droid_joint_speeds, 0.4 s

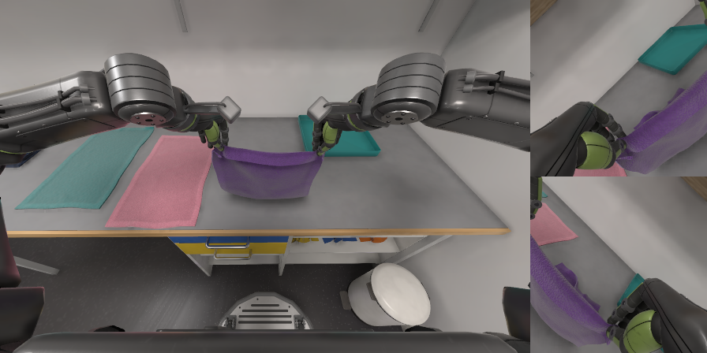R joints 108 51 -86 127 72 -79 66, 441 -133 1066, 9 3 -100, 97 22 9, 0, tips 17 35 123, 22 48 125, 4 45 124, -13 47 122, -28 49 110. L joints 101 46 -78 127 69 -86 70, 439 110 1066, 9 -2 -100, -98 20 -9, 0, tips 17 -51 122, 21 -63 126, 2 -54 124, -13 -53 122, -28 -55 109. Torso joints 380. Base. Head 0 49. Camera 100 0 1346, 66 0 -75, 0 -100 0

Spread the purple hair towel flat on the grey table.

[0.35, -0.19, 0.19, -0.36, 0.40, -0.19, -0.18, 1.00, 0.000, 0.000, 0.000, 0.000, 0.000, 0.000, 0.000, 0.000, 0.000, 0.000, 0.000, 0.000, 0.000, 0.000, 0.000, 0.32, -0.05, 0.24, -0.32, 0.38, -0.20, -0.30, 1.00, 0.000, 0.000, 0.000, 0.000, 0.000, 0.000, 0.000, 0.000, 0.000, 0.000, 0.000, 0.000, 0.000, 0.000, 0.000, 0.001, 0.000, 0.000, 0.000, 0.00, 0.00]
